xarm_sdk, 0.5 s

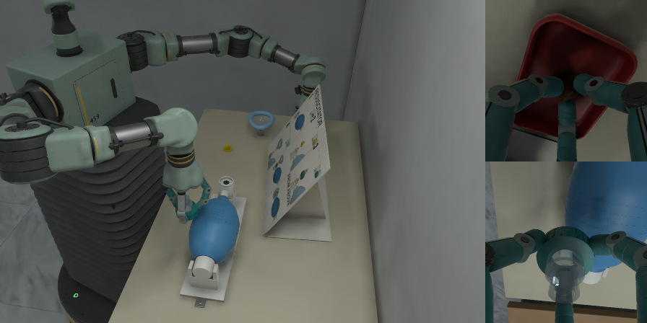R 484 -155 174, 0 0 -100, 100 -6 0, 44, tips 0 -29 146, 21 19 145, -29 14 146. L 559 516 26, 0 0 -100, 19 98 0, 15, tips 0 17 146, 10 -6 145, -16 -8 146. Base. Camera 918 -710 881, -35 69 -63, 89 46 1
right.set_servo_cartesian([484.1, -155.4, 174.3, 179.9, 0.2, 86.4])
right.set_gripper_position(263)
right.move_thumb(0.0, -29.1, 145.6)
right.move_index(21.4, 18.7, 144.7)
right.move_middle(-29.4, 14.0, 146.2)
left.set_servo_cartesian([558.6, 515.6, 26.3, -179.9, -0.1, 168.8])
left.set_gripper_position(88)
left.move_thumb(0.0, 16.7, 145.7)
left.move_index(9.6, -6.0, 144.9)
left.move_middle(-16.2, -8.1, 145.8)
base.move(0.0, 0.0, 0.0)

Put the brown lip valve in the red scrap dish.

right.set_servo_cartesian([484.0, -155.4, 174.4, 179.9, 0.2, 86.4])
right.set_gripper_position(175)
right.move_thumb(1.0, 7.8, 124.6)
right.move_index(-15.6, -12.3, 111.7)
right.move_middle(18.0, -5.7, 114.2)
left.set_servo_cartesian([558.9, 516.6, 48.5, -180.0, -0.1, 168.8])
left.set_gripper_position(191)
left.move_thumb(0.0, 23.8, 146.7)
left.move_index(20.7, -11.7, 146.0)
left.move_middle(-21.2, -11.4, 146.7)
